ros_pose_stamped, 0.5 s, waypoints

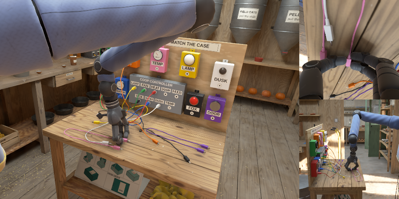R 625 -174 5, 13 -24 -96, 90 44 1, 9, tips 0 -18 159, 15 12 158, -15 14 160. Base. Camera -6 -683 542, 80 48 -37, 54 -84 8
pose: {position: {x: 0.6252, y: -0.1738, z: 0.0055}, orientation: {x: 0.527, y: 0.839, z: -0.066, w: 0.118}}
gripper: {position: 0.0087}
thumb: {thumb_x: 0.0000, thumb_y: -0.0181, thumb_z: 0.1591}
index: {index_x: 0.0152, index_y: 0.0124, index_z: 0.1585}
middle: {middle_x: -0.0152, middle_y: 0.0139, middle_z: 0.1602}
base: {forward: 0.0000, left: 0.0000, turn_left: 0.000}

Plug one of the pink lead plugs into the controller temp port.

pose: {position: {x: 0.6246, y: -0.1745, z: 0.0024}, orientation: {x: 0.526, y: 0.839, z: -0.069, w: 0.118}}
gripper: {position: 0.0000}
thumb: {thumb_x: 0.0000, thumb_y: 0.0026, thumb_z: 0.1460}
index: {index_x: 0.0152, index_y: 0.0010, index_z: 0.1524}
middle: {middle_x: -0.0152, middle_y: -0.0036, middle_z: 0.1504}
